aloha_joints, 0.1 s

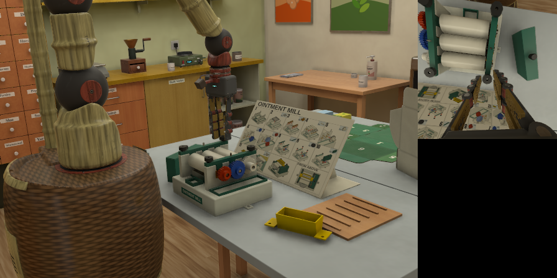R joints -7 -1 35 110 0 36 -8, 459 58 873, 0 0 -100, -26 97 0, 29. Torso joints 144. Base. Camera -219 -1152 1254, 44 85 -28, 88 -47 -6
[-0.130, -0.024, 0.608, 1.929, 0.007, 0.628, -0.138, 0.22, 0.144, 0.000, 0.000, 0.000]

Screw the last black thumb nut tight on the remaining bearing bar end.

[-0.131, -0.023, 0.608, 1.927, 0.002, 0.632, -0.613, 0.22, 0.144, 0.000, 0.000, 0.000]
